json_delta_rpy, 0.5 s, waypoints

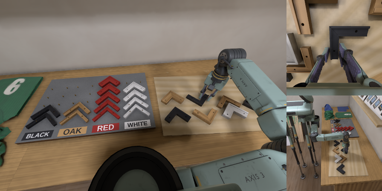R 590 -421 29, 0 0 -100, 77 64 0, 29. Base. Head -8 50. Camera 232 -11 526, 64 -9 -77, -14 -99 0

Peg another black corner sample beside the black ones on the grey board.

{"arm": {"position": {"x": -0.1, "y": 0.0, "z": 0.7}, "rotation": {"roll": -0.1, "pitch": 0.0, "yaw": 0.0}, "grip": 0.13}, "base": {"forward": 0.0, "left": -0.1, "turn_left": 0.0}, "head": {"pan": 0.1, "tilt": 0.0}}
